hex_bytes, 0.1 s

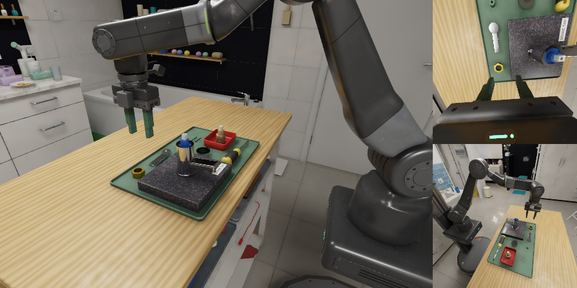R -193 268 573, 1 100 0, 89 -1 -45, 47. Base. Camera 419, 1 47 88, 100 -3 0

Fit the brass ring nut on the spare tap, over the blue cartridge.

7EA7CD915800800800924800800800
